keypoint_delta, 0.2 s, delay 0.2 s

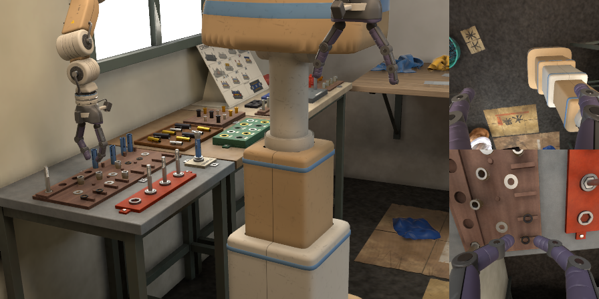R -381 529 1647, 1 100 0, 81 -1 -58, 24, tips 0 -21 146, 0 20 147. L 231 226 1148, 0 100 0, -84 0 54, 126, tips 0 75 146, 0 -74 147. Base. Camera 641, -1 30 95, 100 3 0

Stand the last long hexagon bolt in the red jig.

R405499506492500501505500503t500500500i500501500 L500500500500500500500500500 B500500500
